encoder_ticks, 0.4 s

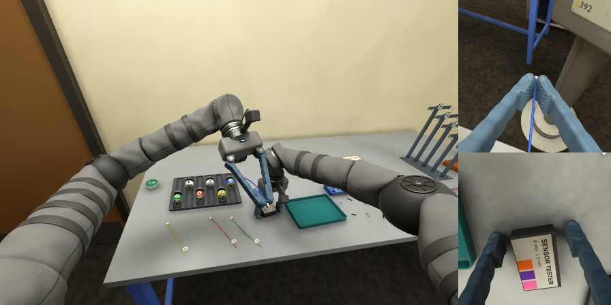R joints 91 0 -112 54 -101 87 -9, 625 26 20, 0 0 -100, -59 81 0, 80. L joints 78 33 -62 93 -80 118 -111, 396 38 303, -66 -56 -50, -63 78 -5, 0. Camera 106 26 599, 81 25 -53, 30 -96 0
3082,2044,776,2666,895,3034,1946,80,2935,2424,1340,3106,1143,3385,781,0

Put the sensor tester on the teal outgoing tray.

3081,2044,776,2666,895,3034,1947,43,2935,2424,1340,3106,1143,3385,781,0
